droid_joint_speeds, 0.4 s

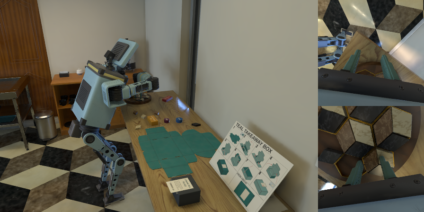R joints 118 -1 -94 93 -88 86 -133, 401 95 46, 0 1 -100, 74 -68 0, 43. L joints 105 79 -72 137 94 -97 -23, 342 332 86, 0 1 -100, 99 16 0, 52. Torso joints 411. Base. Camera -517 -1827 880, 47 79 -40, 86 -51 0

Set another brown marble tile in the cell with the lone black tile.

[0.03, 0.03, 0.03, 0.02, 0.03, 0.03, -0.01, 0.61, 0.00, -0.08, 0.01, 0.03, 0.00, -0.02, 0.11, 0.53, 0.000, 0.000, 0.000, 0.000]
